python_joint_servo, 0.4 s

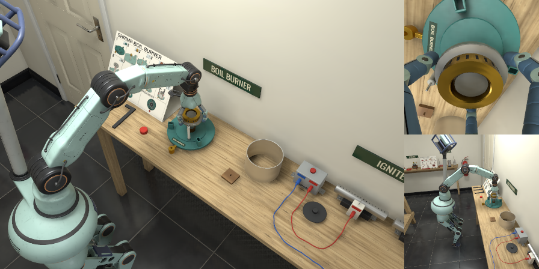R joints 3 37 68 1 66 -4, 597 -35 118, 1 0 -100, 100 0 1, 101, tips 0 -59 147, 50 29 147, -51 29 147. Torso joints 254. Base. Camera -105 -920 1330, 42 49 -76, 76 -66 0
arm.servo_j([0.060, 0.641, 1.183, 0.015, 1.153, -0.066])
arm.gripper.move(0.101)
arm.move_thumb(0.000, -0.059, 0.147)
arm.move_index(0.050, 0.029, 0.147)
arm.move_middle(-0.051, 0.029, 0.147)
torso.move(0.254)
base.move(0.000, 0.000, 0.000)

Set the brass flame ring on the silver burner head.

arm.servo_j([0.061, 0.639, 1.182, 0.015, 1.156, -0.066])
arm.gripper.move(0.081)
arm.move_thumb(0.000, -0.012, 0.135)
arm.move_index(-0.006, -0.004, 0.123)
arm.move_middle(0.006, -0.004, 0.122)
